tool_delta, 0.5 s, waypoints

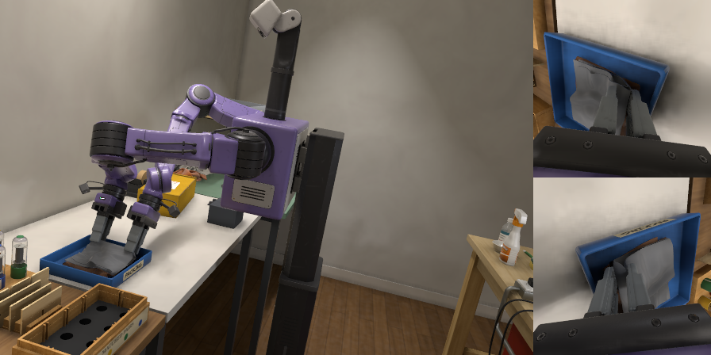R -297 511 1113, -15 87 -47, -20 -49 -85, 18. L -402 509 1139, -8 87 -48, 20 49 85, 18. Base. Camera 554, 4 22 98, 99 -17 0

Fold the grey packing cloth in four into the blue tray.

R500518454531500499509 L498483455469500501508 B500500500
